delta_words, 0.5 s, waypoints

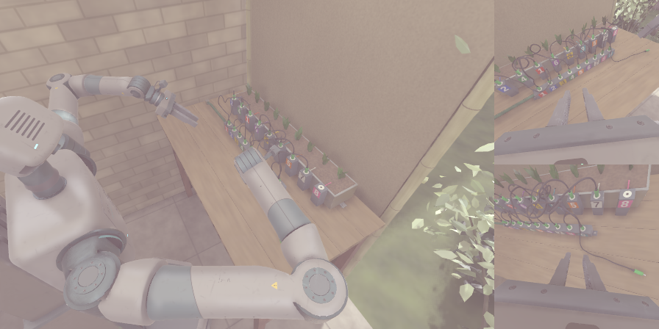R 36 709 586, 13 87 48, 51 35 -79, 31. L -244 670 904, 74 67 2, 3 -1 -100, 30. Base. Camera 885, -1 73 69, 100 1 0

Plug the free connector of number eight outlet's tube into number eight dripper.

R right 44 down 21 near 118 tipnear 23 cw 55 tipleft 20 L right 0 tipaway 0 B500500500
